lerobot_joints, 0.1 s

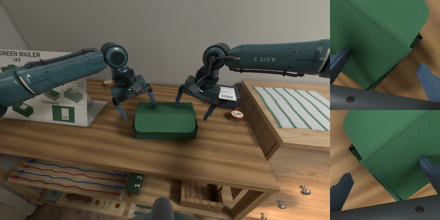R joints 111 33 -110 92 -70 69 -102, 509 -107 104, 8 21 -97, 39 89 22, 107. L joints 92 31 -84 88 95 -84 78, 518 89 104, 7 -21 -98, -35 91 -22, 106. Torso joints 263. Base. Head -1 39. Camera 115 -2 422, 78 -1 -62, -2 -100 0
{"right_j1.pos": 110.9, "right_j2.pos": 33.0, "right_j3.pos": -110.4, "right_j4.pos": 92.3, "right_j5.pos": -69.6, "right_j6.pos": 68.5, "right_j7.pos": -102.4, "right_grip.pos": 97, "left_j1.pos": 92.2, "left_j2.pos": 31.1, "left_j3.pos": -84.4, "left_j4.pos": 88.0, "left_j5.pos": 94.9, "left_j6.pos": -84.4, "left_j7.pos": 77.8, "left_grip.pos": 97, "t1.pos": 262.7, "forward.pos": 0.0, "left.pos": 0.0, "turn_left.pos": 0.0, "pan.pos": -1.0, "tilt.pos": 38.7}

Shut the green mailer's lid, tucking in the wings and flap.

{"right_j1.pos": 113.6, "right_j2.pos": 27.0, "right_j3.pos": -113.1, "right_j4.pos": 90.2, "right_j5.pos": -68.4, "right_j6.pos": 75.1, "right_j7.pos": -87.6, "right_grip.pos": 97, "left_j1.pos": 94.2, "left_j2.pos": 28.1, "left_j3.pos": -83.3, "left_j4.pos": 78.8, "left_j5.pos": 97.4, "left_j6.pos": -88.3, "left_j7.pos": 82.5, "left_grip.pos": 60, "t1.pos": 262.7, "forward.pos": 0.0, "left.pos": -0.1, "turn_left.pos": 0.0, "pan.pos": -0.9, "tilt.pos": 38.6}
